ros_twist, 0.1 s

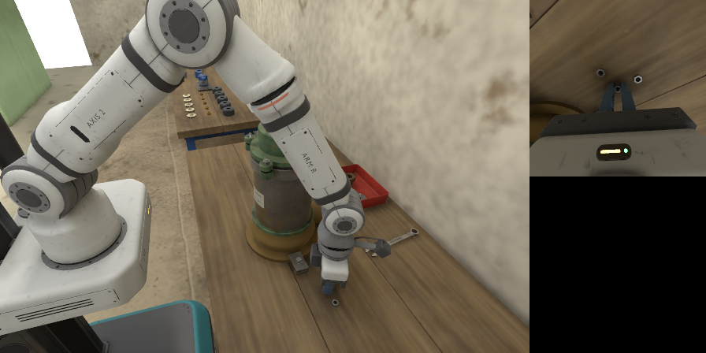R 556 -184 14, 0 0 -100, -40 -92 0, 12. Base. Camera 328 -515 582, 21 79 -58, 96 -26 -2

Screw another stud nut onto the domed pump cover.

twist: {linear: {x: 0.010, y: 0.003, z: 0.102}, angular: {x: 0.00, y: 0.00, z: 0.53}}
gripper: {position: 0.000}
cmd_vel: {linear: {x: 0.000, y: 0.000}, angular: {z: 0.00}}
